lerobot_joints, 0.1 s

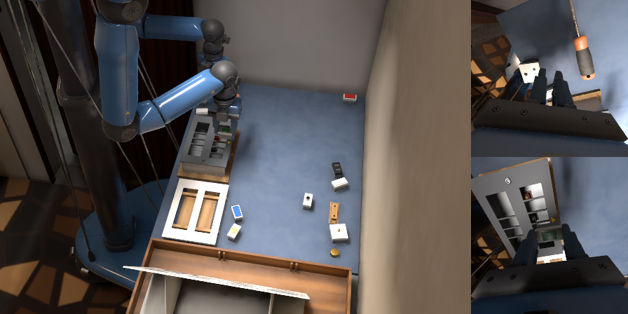R joints -27 -16 117 0 -102 133, 310 -100 948, 0 0 -100, 96 -27 1, 44. L joints -15 -22 115 0 -93 -118, 289 159 907, -1 0 -100, 73 -69 0, 15. Torso joints 833. Base. Camera 237 -1322 2214, 6 66 -75, 100 -8 0
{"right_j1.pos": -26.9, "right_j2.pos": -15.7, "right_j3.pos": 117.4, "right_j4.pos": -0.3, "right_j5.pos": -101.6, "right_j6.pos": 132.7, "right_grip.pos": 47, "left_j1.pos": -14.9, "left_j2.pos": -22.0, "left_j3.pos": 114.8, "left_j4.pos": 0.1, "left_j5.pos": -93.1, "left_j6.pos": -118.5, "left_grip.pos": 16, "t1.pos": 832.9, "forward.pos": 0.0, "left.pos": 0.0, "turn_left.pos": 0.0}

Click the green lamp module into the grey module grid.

{"right_j1.pos": -31.4, "right_j2.pos": -16.0, "right_j3.pos": 116.0, "right_j4.pos": 0.2, "right_j5.pos": -100.2, "right_j6.pos": 136.7, "right_grip.pos": 37, "left_j1.pos": -14.9, "left_j2.pos": -21.9, "left_j3.pos": 114.7, "left_j4.pos": 0.1, "left_j5.pos": -93.1, "left_j6.pos": -118.5, "left_grip.pos": 16, "t1.pos": 832.9, "forward.pos": 0.0, "left.pos": 0.0, "turn_left.pos": 0.0}
